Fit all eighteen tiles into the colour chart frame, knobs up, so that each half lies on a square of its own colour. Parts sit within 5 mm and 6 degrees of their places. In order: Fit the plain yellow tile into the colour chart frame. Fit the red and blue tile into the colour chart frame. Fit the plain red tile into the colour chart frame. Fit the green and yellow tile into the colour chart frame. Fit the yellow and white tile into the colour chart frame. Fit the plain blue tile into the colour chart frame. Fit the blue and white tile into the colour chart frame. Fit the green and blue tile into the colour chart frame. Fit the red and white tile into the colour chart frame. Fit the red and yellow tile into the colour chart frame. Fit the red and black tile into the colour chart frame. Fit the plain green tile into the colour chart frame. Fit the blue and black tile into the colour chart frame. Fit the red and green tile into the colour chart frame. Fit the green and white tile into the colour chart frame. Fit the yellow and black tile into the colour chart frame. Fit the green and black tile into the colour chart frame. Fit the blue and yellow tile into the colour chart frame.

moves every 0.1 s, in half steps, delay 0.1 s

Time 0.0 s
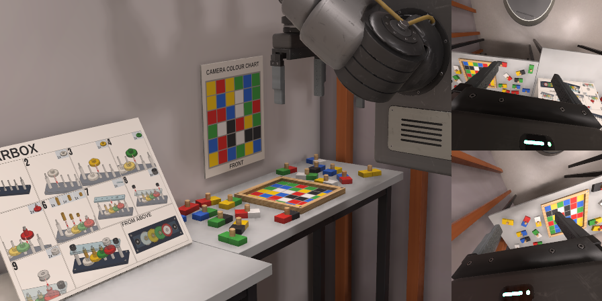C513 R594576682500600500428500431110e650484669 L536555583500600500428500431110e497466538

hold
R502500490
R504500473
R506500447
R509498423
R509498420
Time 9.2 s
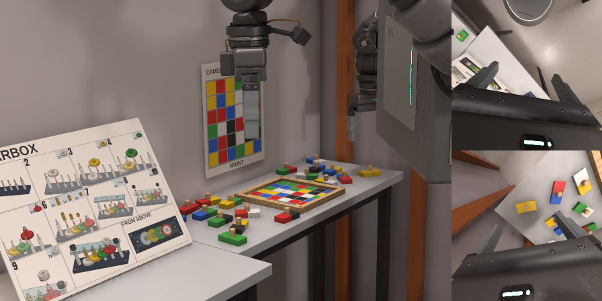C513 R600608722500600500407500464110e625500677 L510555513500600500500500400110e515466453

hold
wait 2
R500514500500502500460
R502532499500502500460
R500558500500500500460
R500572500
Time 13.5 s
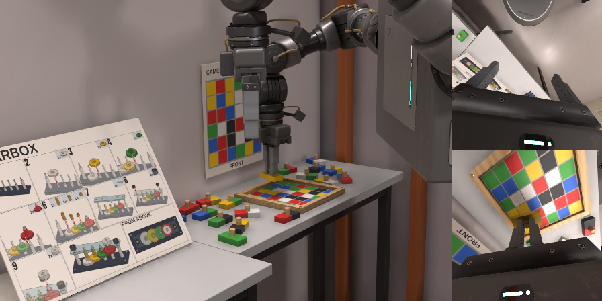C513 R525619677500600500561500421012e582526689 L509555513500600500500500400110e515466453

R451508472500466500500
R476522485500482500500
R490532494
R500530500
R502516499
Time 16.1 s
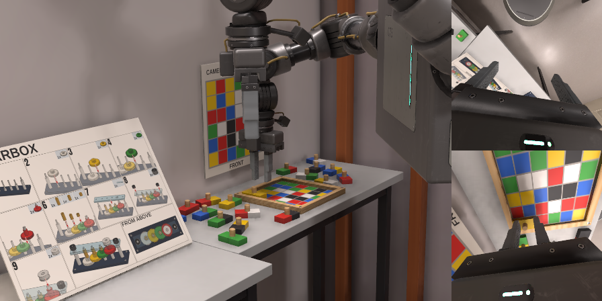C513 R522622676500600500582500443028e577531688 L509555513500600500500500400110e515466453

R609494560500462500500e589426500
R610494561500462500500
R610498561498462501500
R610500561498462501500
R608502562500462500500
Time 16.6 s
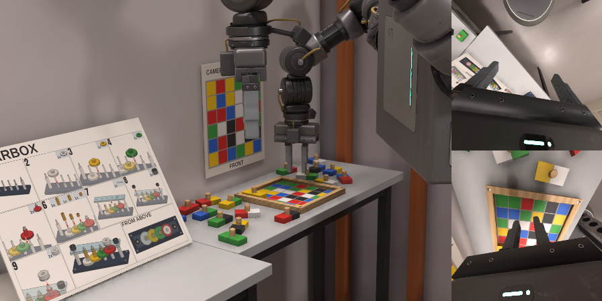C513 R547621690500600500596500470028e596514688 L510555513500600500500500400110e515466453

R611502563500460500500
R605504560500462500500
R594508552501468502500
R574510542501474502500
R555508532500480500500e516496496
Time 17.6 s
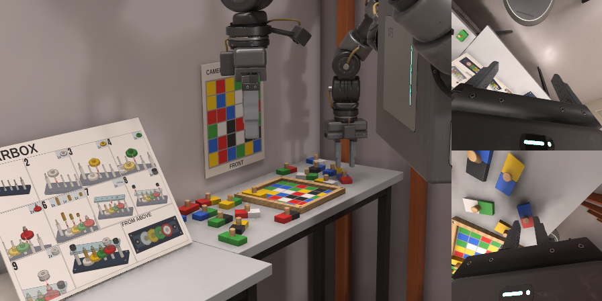C513 R580624709500600499599500510028e607503684 L510555513500600500500500400110e515466453

hold
hold
R499520498
R498536496
R498538496
R498522501502500499472
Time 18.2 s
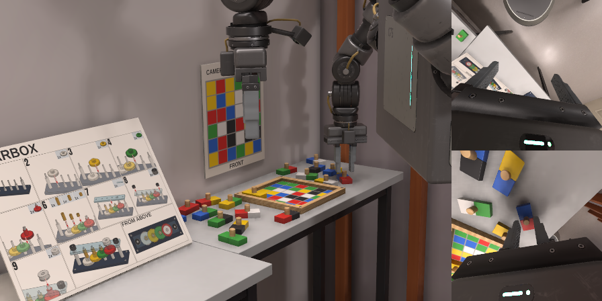C513 R580628709500600499599500510028e606505685 L510555513500600500500500400110e515466453

hold
R500502500
hold
R500496500
R500474500
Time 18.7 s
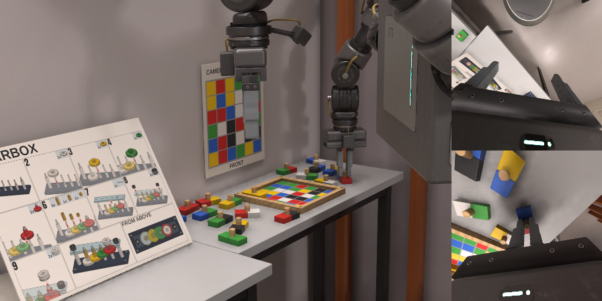C513 R580630709500600500599500510012e604507686 L510555513500600500500500400110e515466453

R499450498500502500500
R492438493500512500500
R476444485500528500500
R456464476500548500500
R440484469498568501500
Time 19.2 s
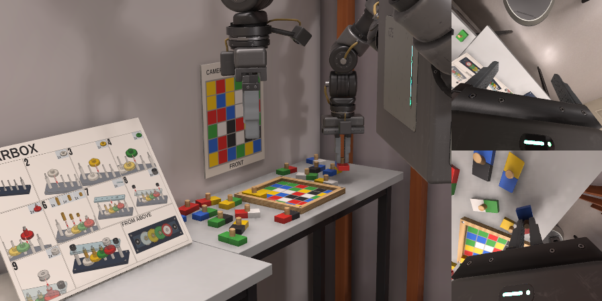C513 R577619707500600501600500498012e608501683 L510555513500600500500500400110e515466453

R426494463498584501500
R419496459500594500500
R413494456500598500500
R414496453499600498500e466546516
R414498453499598498500e461550516
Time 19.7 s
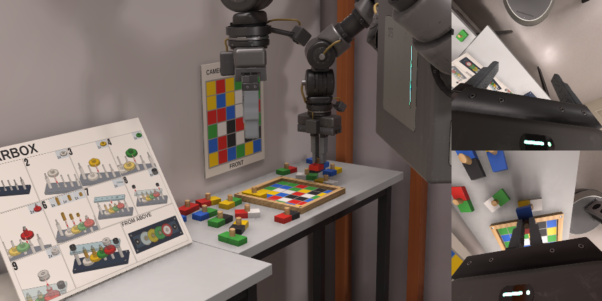C513 R559617698500600500574500433012e604505685 L510555513500600500500500400110e515466453

R415500455500598500500e456552515
R415502455500600500500
R415502455500600500500
R415504455500600500500
R415506455500598500500
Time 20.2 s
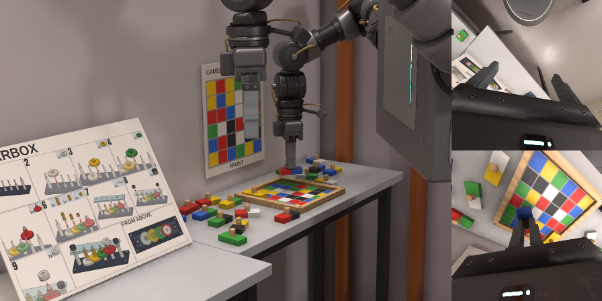C513 R539618687500600500501500400012e593518689 L510555513500600500500500400110e515466453

R423506457500592500500
R434506465500578500500
R450506474500558500500
R466510482500540500500
R484522491500522500500
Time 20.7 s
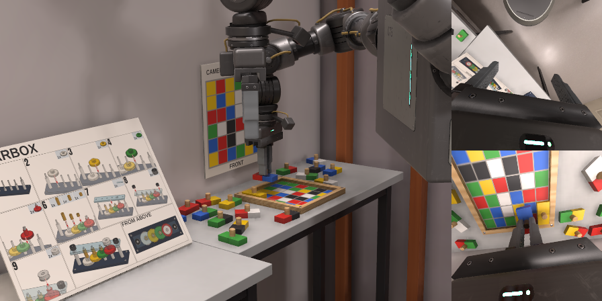C513 R522619679500600500441500419012e578528689 L509555513500600500500500400110e515466453

R495532496
R502528499
R499516498
hold
hold
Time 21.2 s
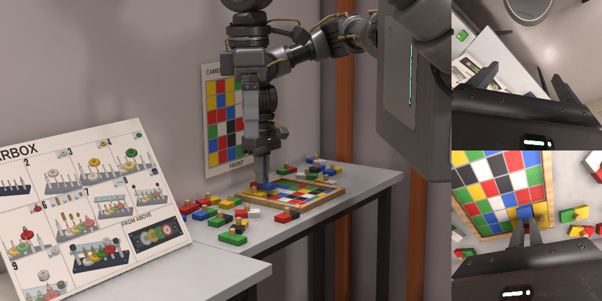C513 R521624678500600500436500423012e575531688 L510555513500600500500500400110e515466453

hold
R497512499
R496524500
R496526500
R498518501500502500510
R500508500501502502508
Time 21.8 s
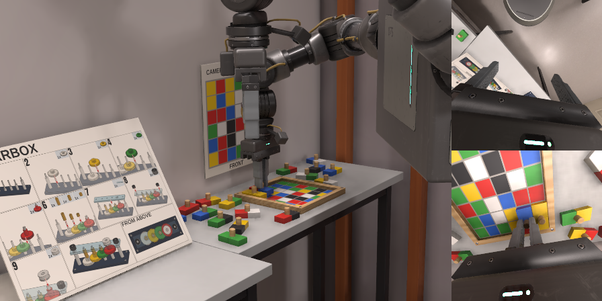C513 R520628678500600500436500423012e574533688 L510555513500600500500500400110e515466453

hold
hold
R500496500
R500478500
R498462496500498500508
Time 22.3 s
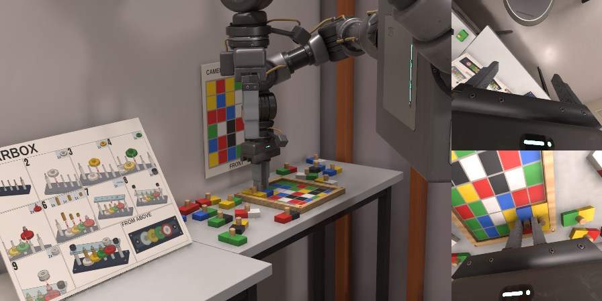C513 R520629678500600500435500424020e574533688 L509555513500600500500500400110e515466453

R485460490501496502500
R467472481505492504500
R440484469506488508500
R416490454508482511500
R397494444510478515500
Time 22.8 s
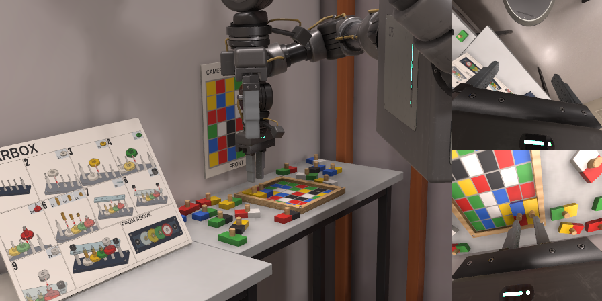C513 R515622675497600502439500421028e571533687 L510555513500600500500500400110e515466453

R387494438512474518500
R384496435513474520500e419530471
R384500435511474521500e417518467
R391506440510476519500e427514469
R406510448507478517500
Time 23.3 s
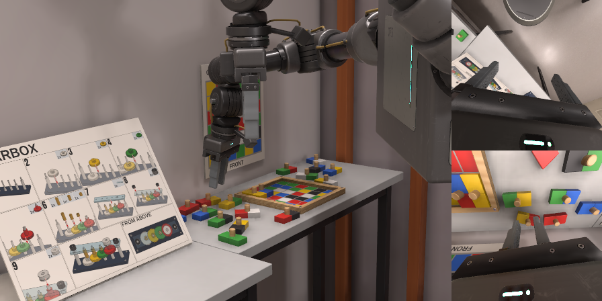C513 R488621660481598509456500410028e553541681 L510555513500600500500500400110e515466453

R431510460505484513500
R452508474503490510500
R477504487
R493504495
R500502500
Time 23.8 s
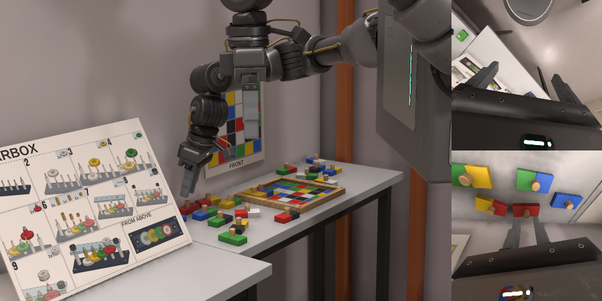C513 R473623651471595510467500405028e543545676 L509555513500600500500500400110e515466453

hold
hold
R500500500500498500500
hold
hold
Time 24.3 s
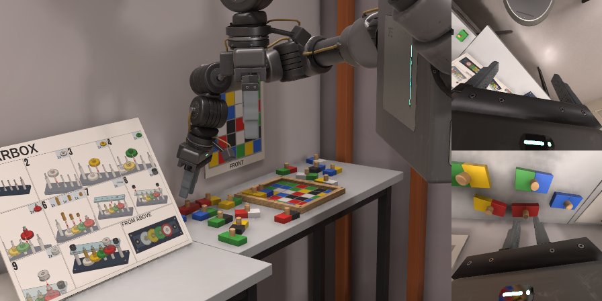C513 R472623651471595510468500405028e543545676 L509555513500600500500500400110e515466453

hold
R502520499
R503538501
R503538501
R498522501500500500472
hold
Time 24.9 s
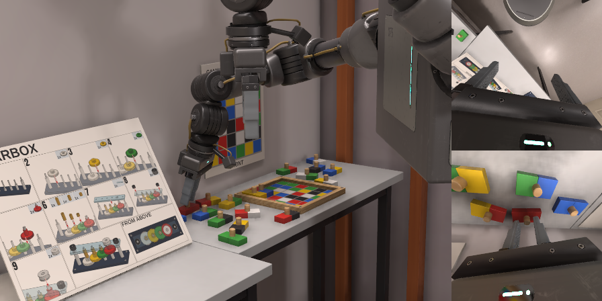C513 R473629652471595510468500405028e543548675 L509555513500600500500500400110e515466453

hold
hold
hold
hold
R500496500
R500474500
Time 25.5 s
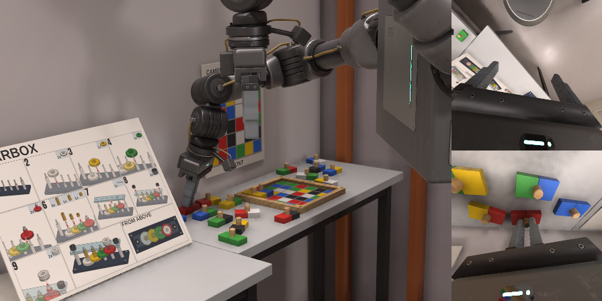C513 R472630652471595510468500405012e543548675 L509555513500600500500500400110e515466453

R503448501
R518438504
R540444511500502500500
R569464520500504500500
R595478529500506500500
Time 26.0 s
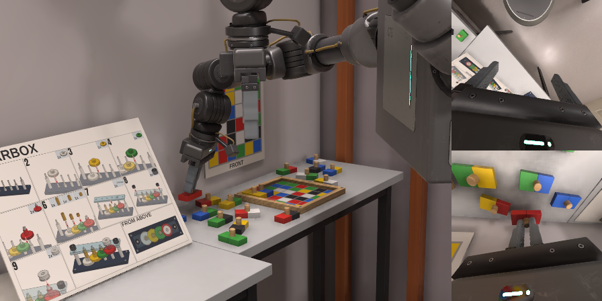C513 R476620652471595510468500405012e546543678 L509555513500600500500500400110e515466453

R616492535500506500500
R627494539500508500500
R634500539499508498500
R633502538499508498500
R624506536499506498500
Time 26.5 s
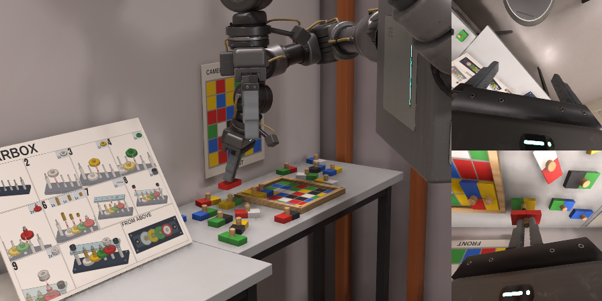C513 R502617661471595512462500407012e569534687 L510555513500600500500500400110e515466453

R607508531500506500500
R581510525
R554512516500504500500
R527522508
R510534502
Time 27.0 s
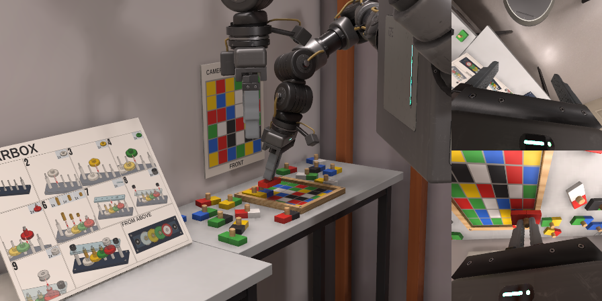C513 R525619668472595514458500409012e589521689 L510555513500600500500500400110e515466453

R502530499
R500516500
R500504500
hold
hold
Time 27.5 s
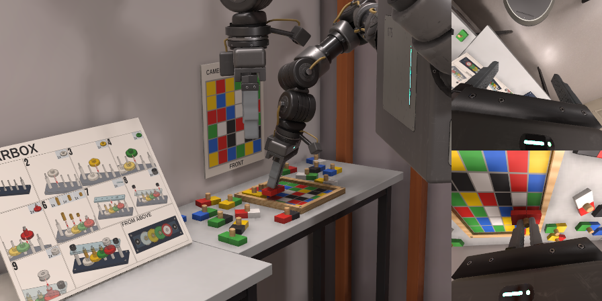C513 R527624668472595514458500409012e588522689 L509555513500600500500500400110e515466453

hold
hold
R496512500
R493522499500498500500
R495524498
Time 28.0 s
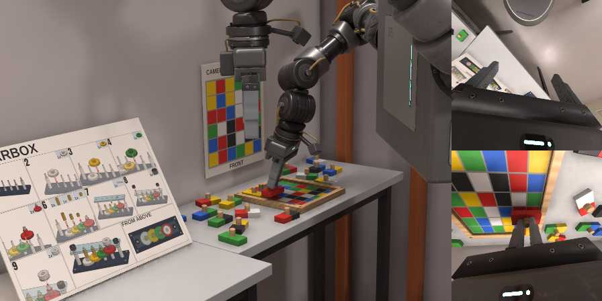C513 R526625668472595513458500409012e588523689 L510555513500600500500500400110e515466453

R497516499500500500510
R500508500500500500508
hold
R500500500
R500496500
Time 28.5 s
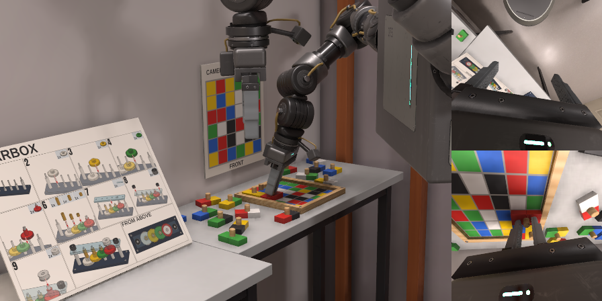C513 R526628668472595513458500409020e586525689 L510555513500600500500500400110e515466453

R500480500
R497462499500500500508
R484460495499500498500
R465470489497498495500
R436484482494498489500
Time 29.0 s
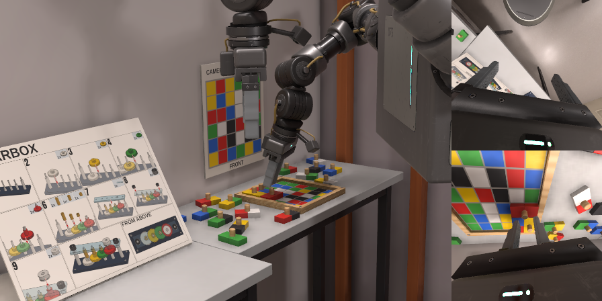C513 R524622667472595513459500409028e587523689 L510555513500600500500500400110e515466453

R414492478492496486500
R402504473493496483500e393562487
R407512475494496485500
R425512479496496488500
R451510485498498492500
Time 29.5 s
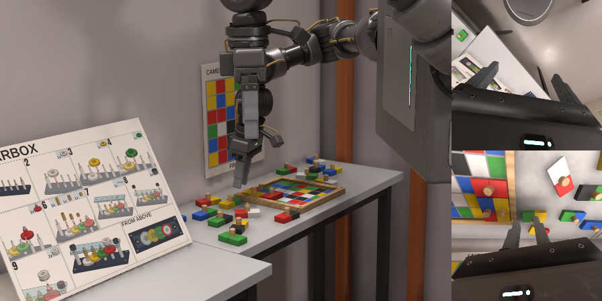C513 R504622662483598507461500408028e568535687 L509555513500600500500500400110e515466453

R476508493500498496500
R492506498
hold
hold
hold
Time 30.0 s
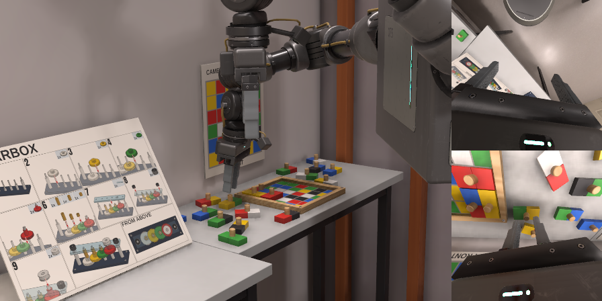C513 R499624661486599506463500407028e560538684 L510555513500600500500500400110e515466453

R500518500
R500536500
R503538501
R500524500
hold
hold
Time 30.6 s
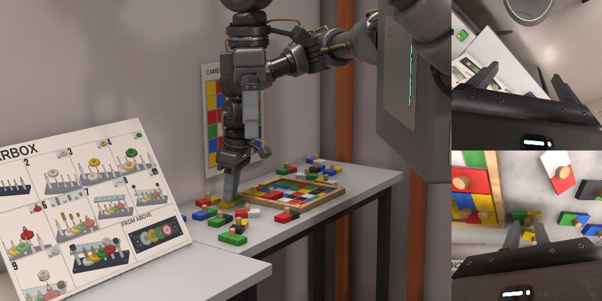C513 R499630661486599506463500407028e559541684 L509555513500600500500500400110e515466453

hold
R502500499500500500472
hold
hold
hold
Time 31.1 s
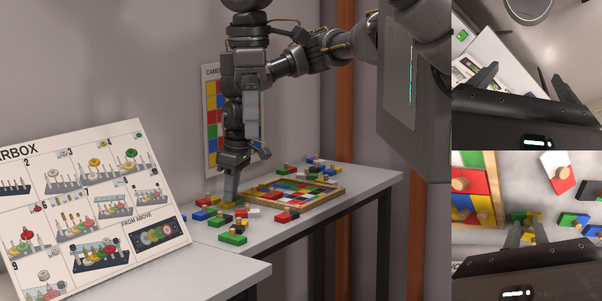C513 R499630661486599506463500407018e559541684 L509555513500600500500500400110e515466453

hold
hold
R500486500
R500460500
R506440506
R517438518
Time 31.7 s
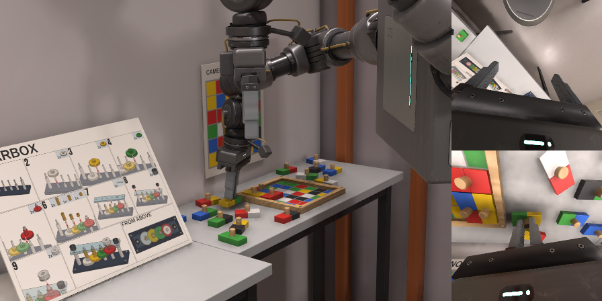C513 R500627661486599506463500407012e560540684 L509555513500600500500500400110e515466453

R533452537500502500500
R550470555
R565486572500504500500
R578496583500504500500
R578502583500506500500
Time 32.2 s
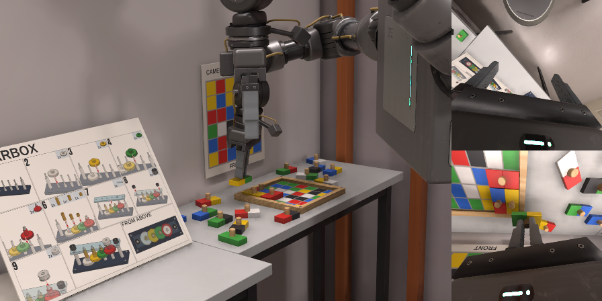C513 R508617670486599506461500408012e572532688 L509555513500600500500500400110e515466453

R572506579
R556508563500504500500
R542510545
R526518527
R512530514
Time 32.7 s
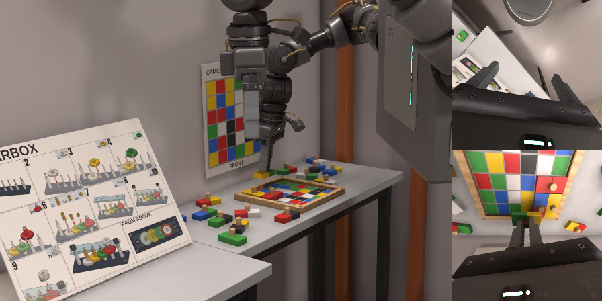C513 R524619687486599506458500409012e588523689 L510555513500600500500500400110e515466453

R502532504
R499522498
R499510498
hold
hold
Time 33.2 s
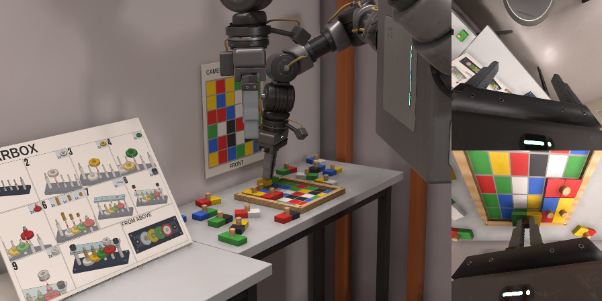C513 R525624689486599506458500409012e587524689 L509555513500600500500500400110e515466453

hold
hold
R497512499
R496522500
R497524499
